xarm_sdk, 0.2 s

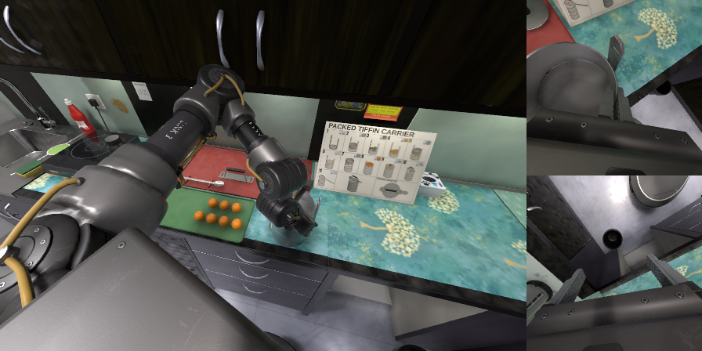R 355 -523 327, 0 0 -100, 0 100 0, 110. L 473 107 149, 56 -26 -79, -43 -90 0, 5. Base. Head 33 44. Camera 120 45 663, 61 39 -70, 54 -84 0
right.set_servo_cartesian([355.3, -523.0, 327.4, -180.0, 0.0, 180.0])
right.set_gripper_position(850)
left.set_servo_cartesian([473.3, 106.6, 149.2, 179.9, -38.0, -25.3])
left.set_gripper_position(40)
base.move(0.0, 0.0, 0.0)
head.move(32.7, 44.0)

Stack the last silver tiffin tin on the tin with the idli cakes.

right.set_servo_cartesian([355.1, -524.0, 327.2, -180.0, 0.0, 180.0])
left.set_servo_cartesian([473.6, 105.7, 147.3, 180.1, -38.0, -25.3])
left.set_gripper_position(0)
